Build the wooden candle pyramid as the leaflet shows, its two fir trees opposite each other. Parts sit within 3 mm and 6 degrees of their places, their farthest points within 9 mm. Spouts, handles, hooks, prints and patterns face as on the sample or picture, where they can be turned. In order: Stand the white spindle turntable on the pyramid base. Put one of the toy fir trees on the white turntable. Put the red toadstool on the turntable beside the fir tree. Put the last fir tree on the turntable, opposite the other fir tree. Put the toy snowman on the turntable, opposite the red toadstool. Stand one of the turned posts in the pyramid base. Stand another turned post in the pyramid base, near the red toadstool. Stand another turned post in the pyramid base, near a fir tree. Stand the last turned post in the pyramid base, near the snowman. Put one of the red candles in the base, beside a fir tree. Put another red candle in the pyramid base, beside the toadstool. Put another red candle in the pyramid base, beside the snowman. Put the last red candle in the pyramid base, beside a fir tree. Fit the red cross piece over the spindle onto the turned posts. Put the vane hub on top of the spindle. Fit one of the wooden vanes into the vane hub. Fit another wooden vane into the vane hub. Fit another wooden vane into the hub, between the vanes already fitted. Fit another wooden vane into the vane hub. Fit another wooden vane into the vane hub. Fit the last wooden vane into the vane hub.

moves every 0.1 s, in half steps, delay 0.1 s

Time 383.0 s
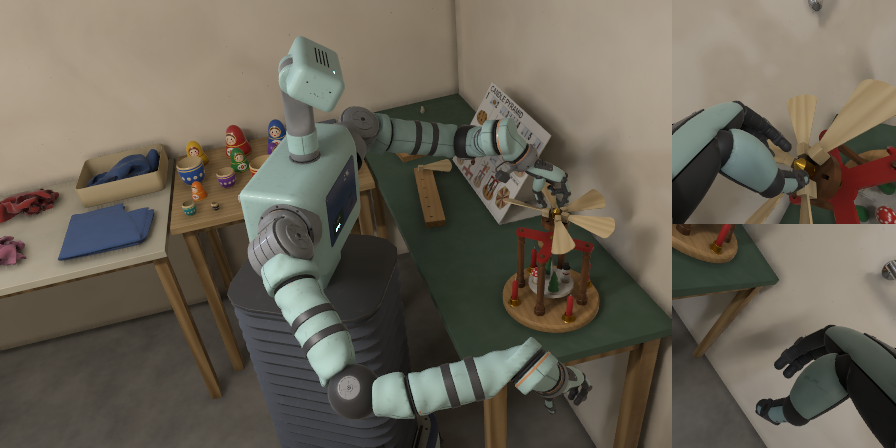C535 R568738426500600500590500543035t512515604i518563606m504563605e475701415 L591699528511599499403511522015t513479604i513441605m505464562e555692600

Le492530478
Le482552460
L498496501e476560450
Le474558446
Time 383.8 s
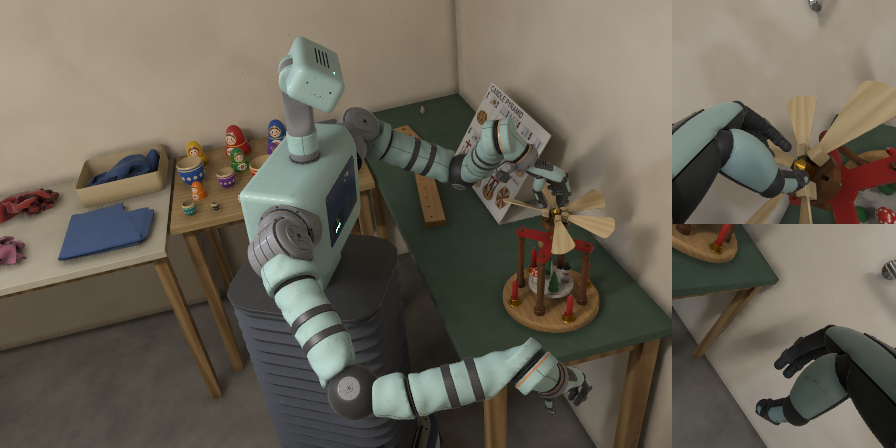C535 R568738426500600501590500543035t512515604i518563606m504563605e475701415 L591699528511599499403511522015t513479604i513441605m505464562e549707588

hold
L497492521500492500500e507488518
L495486541500484500500e515472543
L494480562501478502500e523444575
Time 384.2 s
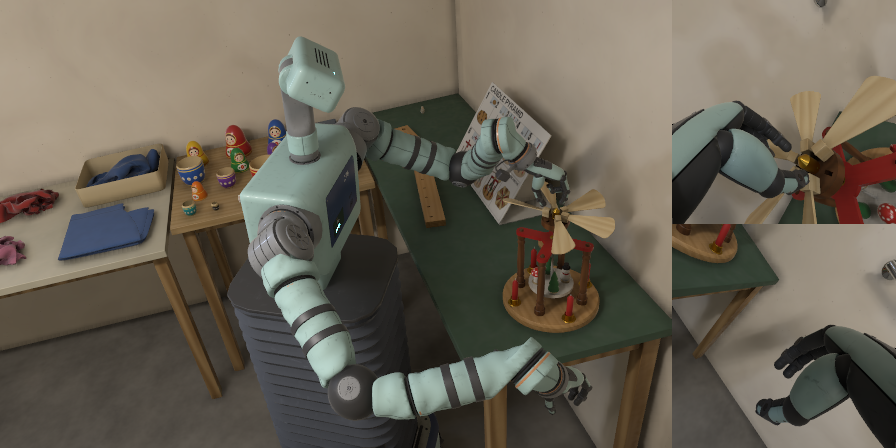C535 R568738426500600501590500543035t512515604i518563606m504563605e475701415 L590698532511599500402511516015t513479604i513441605m505464562e551704593

L491478580501472502500e523412603
L490482597501466504500e511402613
L489484608501462504500e494412606
L487488610501462504500e480430595
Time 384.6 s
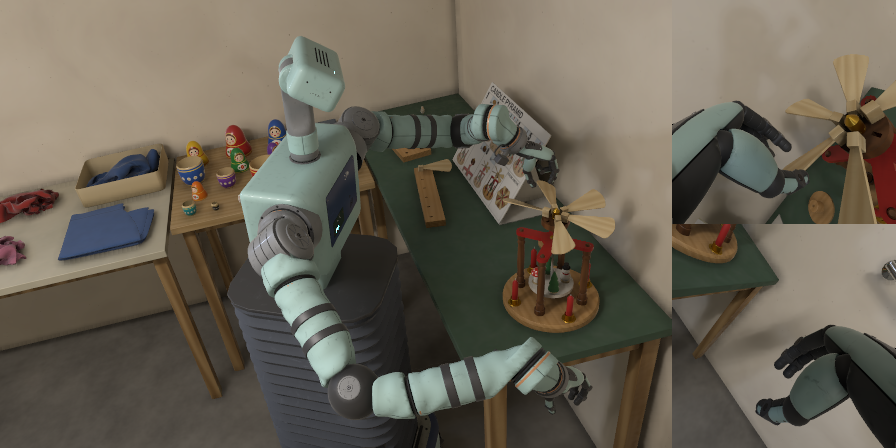C535 R568738426500600501590500543035t512515604i518563606m504563605e475701415 L589695552509600503401509492015t513479604i513441605m505464562e553685616

L487492607501464504500e469442588
L486496608501466504500e460452580
L484500609501466502500e451462579
L483504608501468502500e445470574
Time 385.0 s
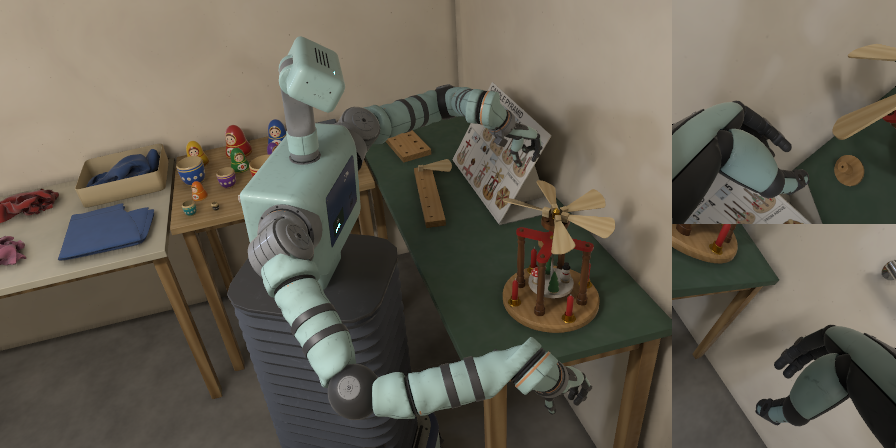C535 R568738426500600501590500543035t512515604i518563606m504563605e475702415 L586695576506600505406508467015t513479604i513441605m505464562e544674635

L482506606501470504500e440474568
L479510606501470504500e436474561
L477514607501468502500e431476558
L476518606501468502500
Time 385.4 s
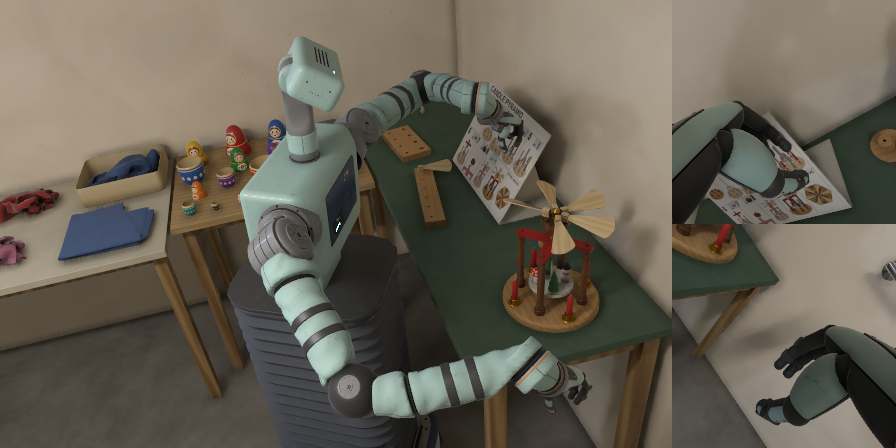C535 R568738426500600501590500543035t512515604i518563606m504563605e475702415 L581697599503600506416506446015t513479604i513441605m505464562e529669650

L473520603500470503500
L471524602500472503500e420464541
L468526599501472502500e429498533
L466530596501472502500e435542531
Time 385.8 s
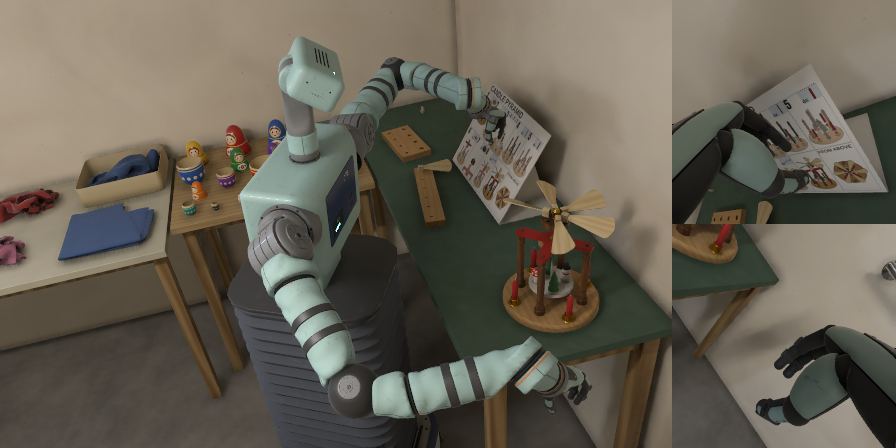C535 R568738426500600501590500543035t512515604i518563606m504563605e475702415 L575703621500600506430504429015t513479604i513441605m505464562e511663660

L464532598501472502500e438566528
L461536597501472502500e434570521
L459540594501472502500e438566513
L456540591501472502500e438558507
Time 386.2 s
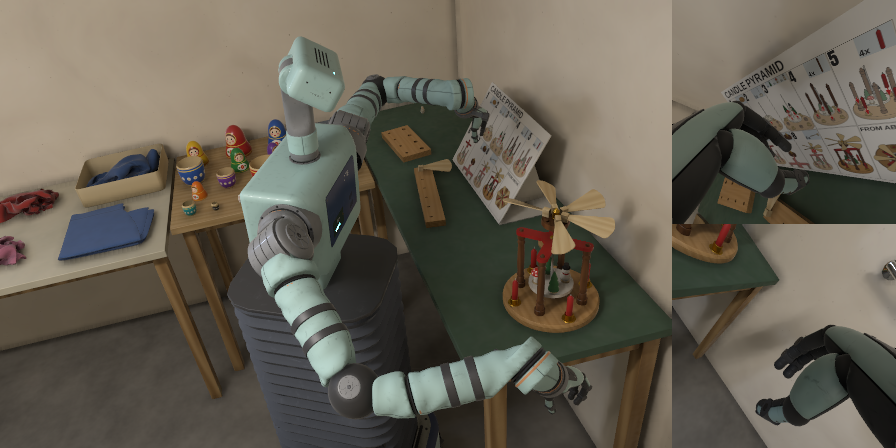C535 R568738426500600500590500543035t512515604i518563606m504563605e475702415 L569710639498600505444503417015t513479604i513441605m505464562e500675664

L455544590500472503500e439560501
L455544587500472503500e442554496
L453550584501472502500e445554491
L450552583501472502500e446552488
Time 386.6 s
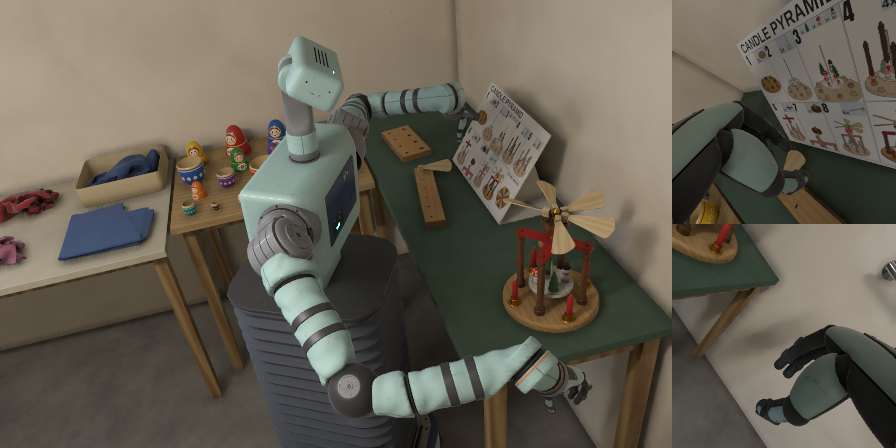C535 R568738426500600500590500543035t512515604i518563606m504563605e475701415 L558721661495600503465502406015t513479604i513441605m505464562e483691664

L449554579500472503500e449548485
L447556578500472503500
L448558575501474502500
L446560573500476500500
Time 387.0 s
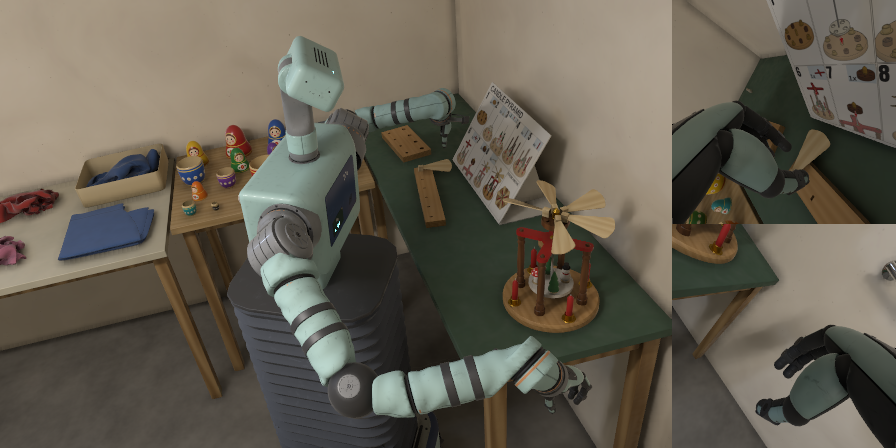C535 R568738426500600500590500543035t512515604i518563606m504563605e476701415 L547733678493600502485501401015t513479604i513441605m505464562e472699661

L447560570498478501500
L449558563498482501500
L454554554500488500500
L462546542501492502500
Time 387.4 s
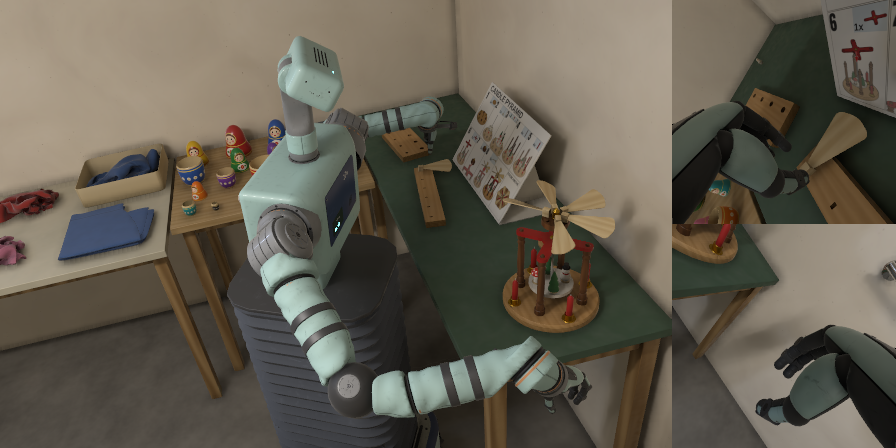C535 R568738426500600500590500543035t512515604i518563606m504563605e476701415 L538744691493600500497499400015t513479604i513441605m505464562e466703659

L469534531501494502500
L477524522
L486516514
L491506508
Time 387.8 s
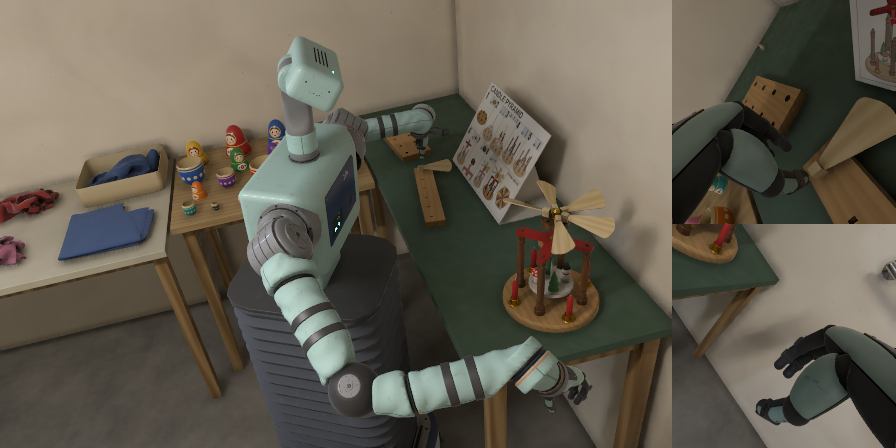C535 R568738426500600500590500543035t512515604i518563606m504563605e476701415 L532752698492600500501500400015t513479604i513441605m505464562e462704657

L496500501
hold
hold
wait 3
L497496497
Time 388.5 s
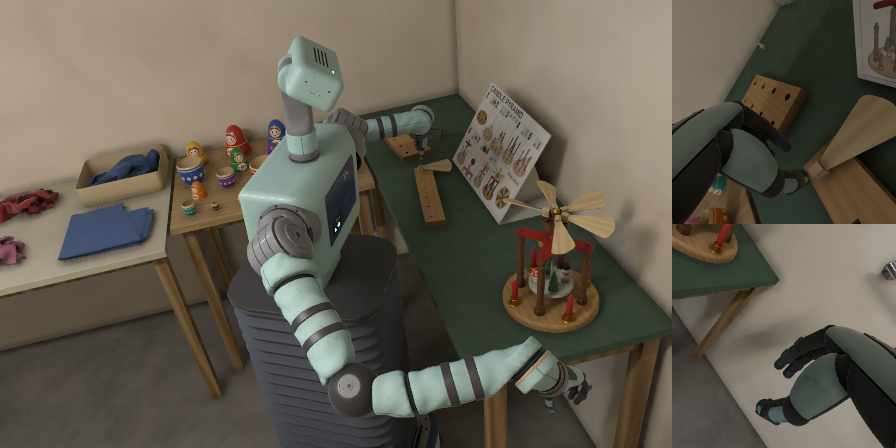C535 R568738426500600500590500543035t512515604i518563606m504563605e476701415 L531753698492600500501500400015t513479604i513441605m505464562e462705657

hold
hold
hold
L497508500
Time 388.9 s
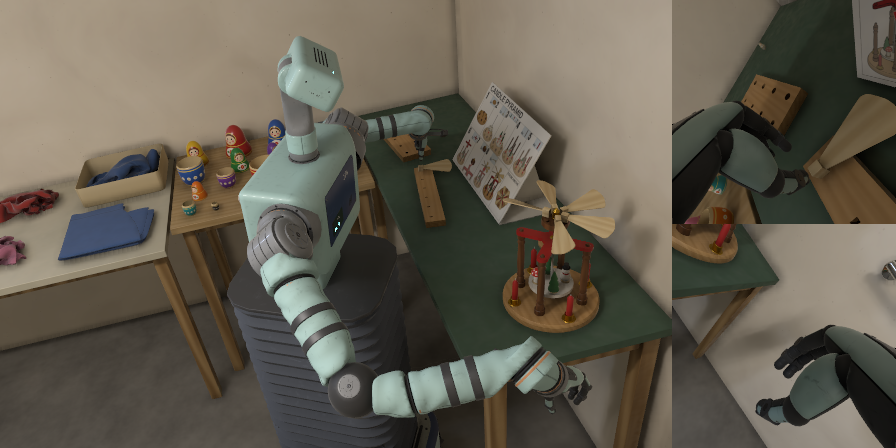C535 R568738426500600500590500543035t512515604i518563606m504563605e476701415 L531753698492600500501500400015t513479604i513441605m505464562e462705657

L497520500
L497530500
L499536498t500498500i500502500
L499532498t500496500i500504500
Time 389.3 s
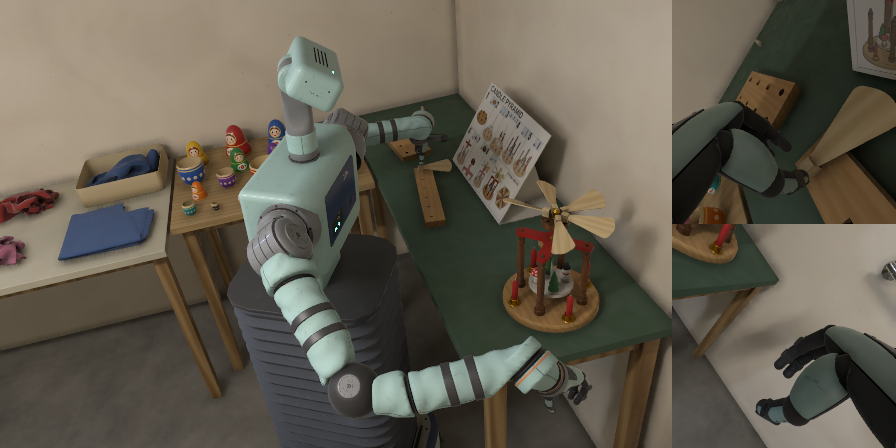C535 R568738426500600500590500543035t512515604i518563606m504563605e476701415 L531759698492600500501500400014t513479604i513442605m505464562e463707655

L497522500t500496500i500504500
L497510500t500496500i500504500
Lt500496500i500504500
L497496500499498498500t500496500i500504500
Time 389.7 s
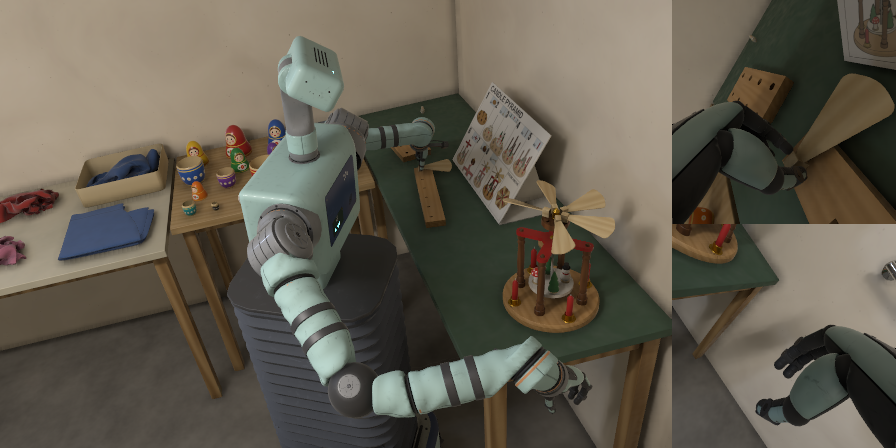C535 R568738426500600500590500543035t512515604i518563606m504563605e476701415 L531763698492600500501500400007t513474604i513446605m505464562e463708655

Lt500496500i500505500
Lt500496500i501505500
Lt500496500i501505500
Lt500497499i500503499
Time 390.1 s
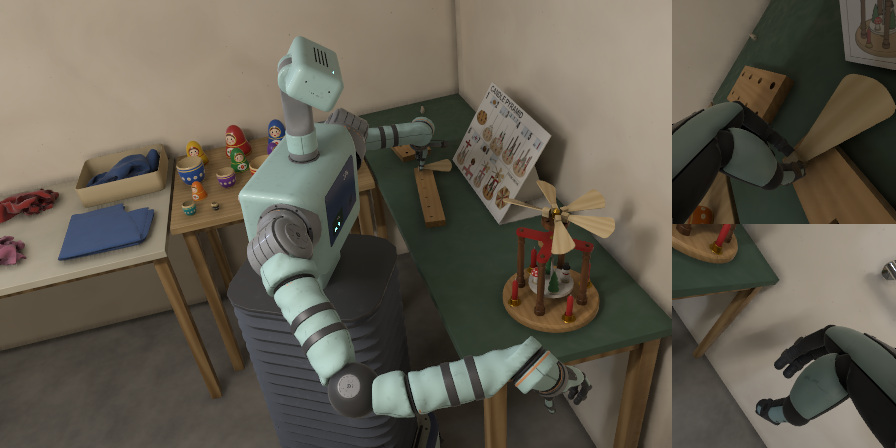C535 R568738426500600500590500543035t512515604i518563606m504563605e476701415 L531763698493600499502499400002t513472605i513450606m505464562e463709655

Lt501493497i501507497m500500498
L499492498t501488495i502512495m500500497
L499486498
L499478498m500500497
L500472497502502499500t501489497m500500497e496486508
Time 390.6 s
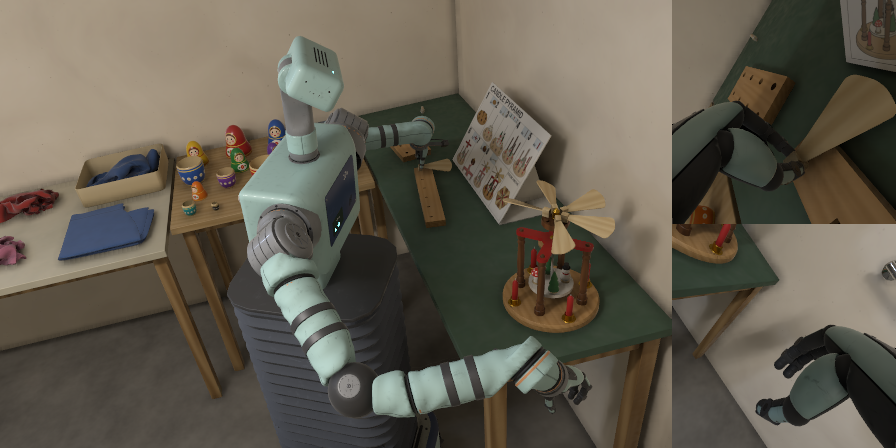C535 R568738426500600500590500543035t512515604i518563606m504563605e476701415 L531761698493600499502499400001t513470604i513451605m505463560e463708655

L513464481500512500500
L529458463500524500500
L545450444499536498500m500500497
L552442431499546498500
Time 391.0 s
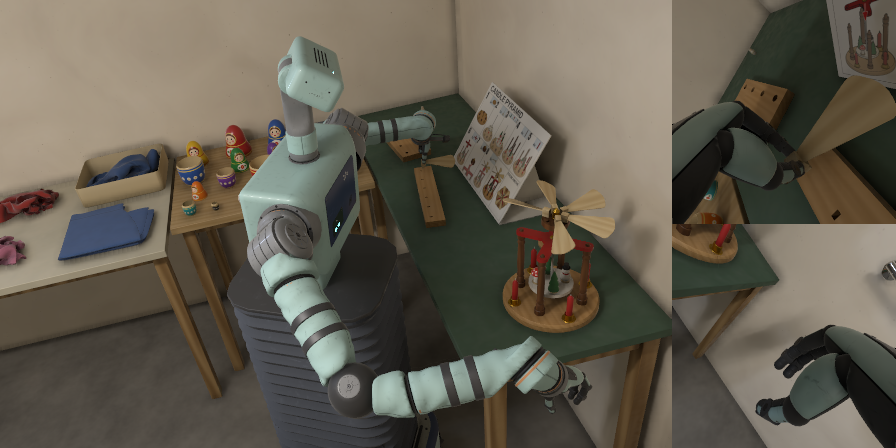C535 R568738426500600500590500543035t512515604i518563606m504563605e476702415 L535755694493600501492500400001t513471604i513451605m505463557e462705656

L552440425497550500500
L553440422497550500500t501489496m500500498
L551440421497548500500
L551440421497544500500
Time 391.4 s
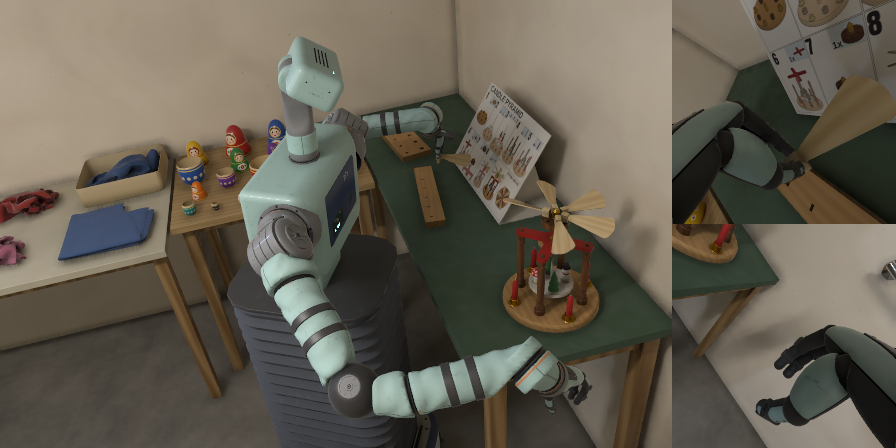C535 R568738426500600500590500543035t512515604i518563606m504563605e476702415 L548741676494600502454499411001t513470604i513451605m505463554e466699660

L550440419497544500500
L547440416496544498500
L543440415496542498500
L541440414497540500500
